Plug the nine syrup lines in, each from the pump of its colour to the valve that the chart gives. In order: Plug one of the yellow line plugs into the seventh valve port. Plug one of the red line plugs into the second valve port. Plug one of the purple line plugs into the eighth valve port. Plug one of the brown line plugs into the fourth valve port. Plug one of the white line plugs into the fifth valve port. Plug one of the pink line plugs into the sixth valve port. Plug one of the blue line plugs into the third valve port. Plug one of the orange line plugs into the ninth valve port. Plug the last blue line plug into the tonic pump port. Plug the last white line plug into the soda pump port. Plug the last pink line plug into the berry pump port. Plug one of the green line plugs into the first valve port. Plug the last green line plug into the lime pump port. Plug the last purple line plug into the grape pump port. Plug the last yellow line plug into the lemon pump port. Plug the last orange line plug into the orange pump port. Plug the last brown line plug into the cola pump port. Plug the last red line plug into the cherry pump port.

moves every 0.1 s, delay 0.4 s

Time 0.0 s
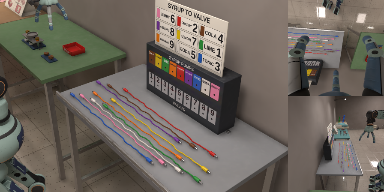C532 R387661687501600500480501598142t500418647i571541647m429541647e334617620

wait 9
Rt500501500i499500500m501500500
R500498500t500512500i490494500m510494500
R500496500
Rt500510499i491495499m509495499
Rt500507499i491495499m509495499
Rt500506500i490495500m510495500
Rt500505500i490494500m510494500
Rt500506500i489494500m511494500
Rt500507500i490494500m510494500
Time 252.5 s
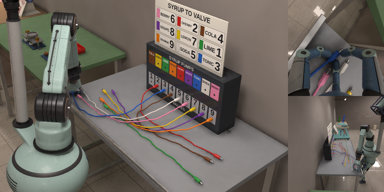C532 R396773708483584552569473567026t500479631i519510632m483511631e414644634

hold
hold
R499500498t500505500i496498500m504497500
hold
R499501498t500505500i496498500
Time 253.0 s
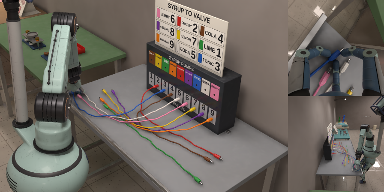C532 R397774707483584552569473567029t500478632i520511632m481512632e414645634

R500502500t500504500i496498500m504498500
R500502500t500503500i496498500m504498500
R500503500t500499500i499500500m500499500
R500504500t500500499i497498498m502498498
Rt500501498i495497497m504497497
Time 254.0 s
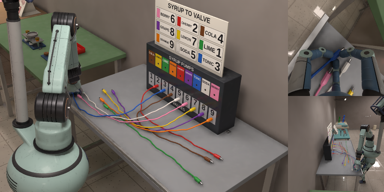C532 R396774706483584552569473567017t500484632i515508631m487508632e414645634

hold
R500498500507500502500
R500492499515500504500m502497498
R501487499519500505500t500503499i498498500m504496497
R502485499518500505500t500504498
R502485499518500506500t500505498i498498500m505495497
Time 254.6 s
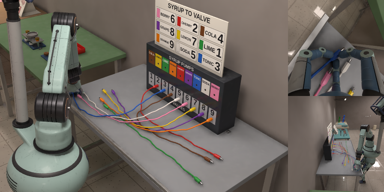C532 R396774706482583552569473567016t500484632i514508630m487508632e414645634

R502484499518501505500t500505497i497498499m506494495
R507477496514504503500t500506497i496498499m507493495
R514472492509508500500m508493494
R525475486504511498500t500507496m508492494
R534482482501511497500t500508495i497498498m509491492
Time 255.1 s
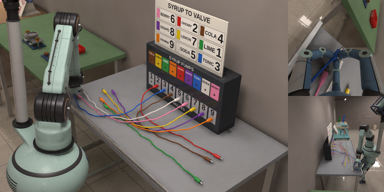C532 R396766706475560576573460556014t500484632i512506631m487508632e418645634

R539486479499512497500i496498498m510491492
R541489479499512497500t500509494m510490491
R541490479499512497500i496498498m511489490
R541490479498512497500t500510493
R541489479498512497500
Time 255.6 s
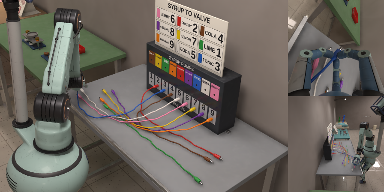C532 R410754700489552585580453538012t500485632i510505630m487508632e421636625

R541489479498511497500
R541489479498511497500
R540490480498512497500i497498499m511488489
R541489480497512497500
R541489479497512497500
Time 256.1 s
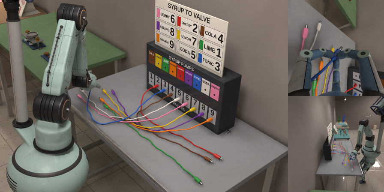C532 R433748688511554584584450522012t500485632i509505630m487508632e428629615

R542489479497512497500
R541490480497512498500
R541489480497512498500i498499500m511487489
R541489480497512498500
R542489480497512498500
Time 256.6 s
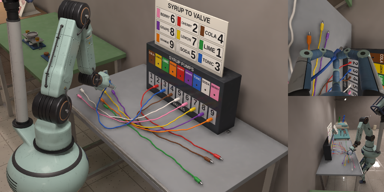C532 R456742677531556577584446506012t500484633i509505630m487508632e432623604

R542488480497512498500
R541489479497511498500
R541489480497511498500
R541489480497512499500
R540489480497512499500t500510492i499499500m511488489
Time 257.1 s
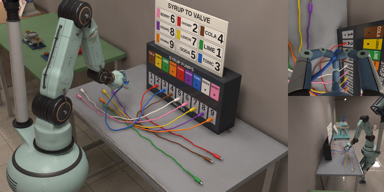C532 R479736665548559565582443491011t500484633i509505631m487507632e434619594

R541489480497511499500
R541489480497511499500
R541489480496511499500t500511492i498497498
R541489481496511499500t500509494i495496495m511494491
R541490481497511500500i493495494m510495492
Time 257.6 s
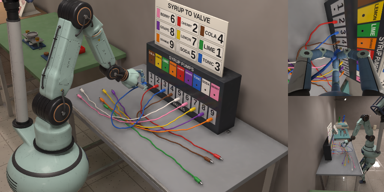C532 R502730654561561551577440478011t500485632i510506631m487506632e436617588

R541490480497512500500
R541489480497511500500i492493493m510496493
R541490481497509500500
R538497482498505500500t500507495i491492492m510497493
R533504484t500506496i492492493m509498494
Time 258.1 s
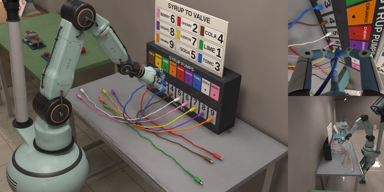C532 R525725642570563533571438466011t500487630i514508634m488501630e440618586

R525505493500501499500t500504497i495494495m507500496
R517504503
R510503507i494493495m507501497
R507502507
R506500506
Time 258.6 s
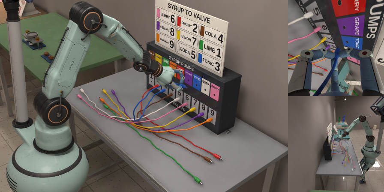C532 R545723633573564523568437461011t500487630i514508633m488502630e448621586

R506500505
R504500503i492494494
R503500502
hold
hold
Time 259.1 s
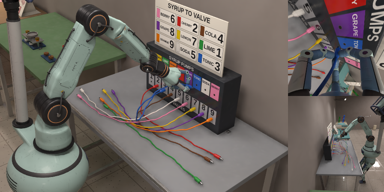C532 R551724636573564523567437461011t500487630i515507633m490504630e452624588

Rt500504498i492493493m504499498
hold
R500500499500500499500
R500500497502499496500
R499501496505497492500
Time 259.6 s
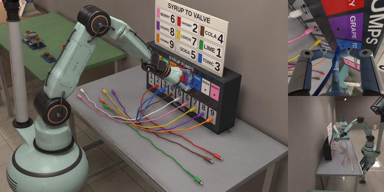C532 R552724637574564523567437461011t500487630i515507633m490505630e452624588

R498502497507495489500
R498502498509494488500
R499502497510494487500i492496495
R498502497511494486500i491496494m506498496
R498502497511494485500t500506496i490495493m507498495
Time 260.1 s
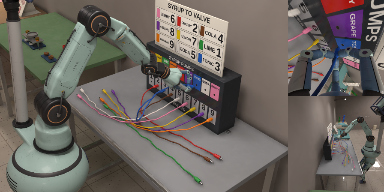C532 R552724636578556528563434459011t500486631i514505632m489505631e453624588

R498502497510494485500t500507495i490494493m509497494
R499502497508494487500m509496494
R499502498505496492500
R500501499502499497500
Rt500506496i493496495m507498495
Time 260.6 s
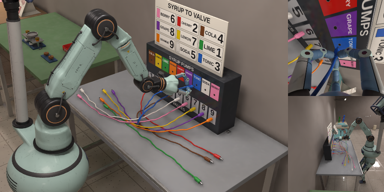C532 R550724635584529546551428452011t500486631i513505631m489505631e462630588

Rt500505497i494496496m506498496
hold
hold
Ri494497496
hold
